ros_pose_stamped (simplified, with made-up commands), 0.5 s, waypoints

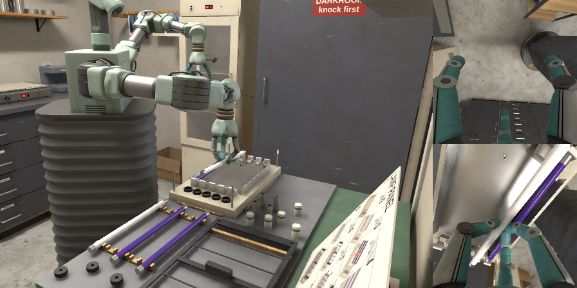R 456 -196 946, -2 -2 -100, -82 57 0, 8, tips 0 -18 145, 2 7 145, -8 6 142. L 393 377 1141, 0 0 -100, 0 -100 0, 142, tips 0 82 147, 71 -41 147, -71 -41 147. Base. Camera 309 -1301 1359, 10 95 -30, 99 -10 2
right_pose: {position: {x: 0.4555, y: -0.1964, z: 0.9462}, orientation: {x: 0.461, y: -0.887, z: 0.006, w: 0.013}}
right_gripper: {position: 0.0077}
right_thumb: {thumb_x: 0.0000, thumb_y: -0.0182, thumb_z: 0.1453}
right_index: {index_x: 0.0021, index_y: 0.0070, index_z: 0.1449}
right_middle: {middle_x: -0.0076, middle_y: 0.0065, middle_z: 0.1425}
left_pose: {position: {x: 0.3935, y: 0.3773, z: 1.1408}, orientation: {x: 1.000, y: 0.000, z: -0.001, w: 0.001}}
left_gripper: {position: 0.1421}
left_thumb: {thumb_x: 0.0000, thumb_y: 0.0820, thumb_z: 0.1466}
left_index: {index_x: 0.0711, index_y: -0.0410, index_z: 0.1465}
left_middle: {middle_x: -0.0711, middle_y: -0.0410, middle_z: 0.1465}
base: {forward: 0.0000, left: 0.0000, turn_left: 0.000}

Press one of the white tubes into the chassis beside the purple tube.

right_pose: {position: {x: 0.4548, y: -0.1974, z: 0.9364}, orientation: {x: 0.482, y: -0.876, z: 0.009, w: 0.019}}
right_gripper: {position: 0.0269}
right_thumb: {thumb_x: 0.0000, thumb_y: 0.0110, thumb_z: 0.1266}
right_index: {index_x: -0.0273, index_y: -0.0162, index_z: 0.1123}
right_middle: {middle_x: 0.0189, middle_y: -0.0106, middle_z: 0.1187}
left_pose: {position: {x: 0.3934, y: 0.3773, z: 1.1409}, orientation: {x: 1.000, y: 0.000, z: -0.001, w: 0.000}}
